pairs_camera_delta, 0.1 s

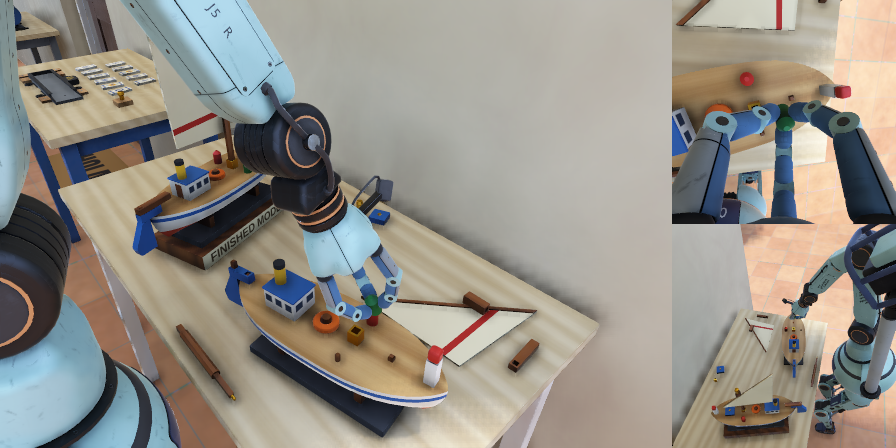R 47 98 603, 40 72 57, 23 52 -82, 12, tips 0 -13 146, 12 7 146, -14 8 146. Base. Camera 614, -1 -82 -57

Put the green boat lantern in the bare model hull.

position x=-37 y=+29 z=+0 rotation rx=-8.6 ry=-0.7 rz=+10.9 grip=-12 thumb thumb_x=+0 thumb_y=+12 thumb_z=-6 index index_x=-16 index_y=-9 index_z=-9 middle middle_x=+17 middle_y=-10 middle_z=-10
